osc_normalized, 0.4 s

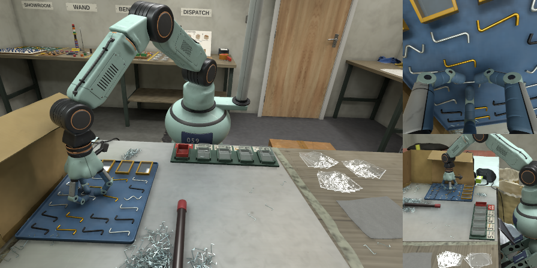R 487 -293 4, -1 0 -100, 72 70 0, 18, tips 0 -17 133, 14 8 132, -15 8 133. Base. Camera 1017 14 488, -89 1 -45, -1 100 4

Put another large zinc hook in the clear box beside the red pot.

[0.000, -0.001, -0.009, 0.000, 0.000, 0.000, 0.93, 0.000, 0.043, -0.004, -0.035, -0.019, 0.000, 0.043, -0.024, 0.000, 0.000, 0.000, 0.000]
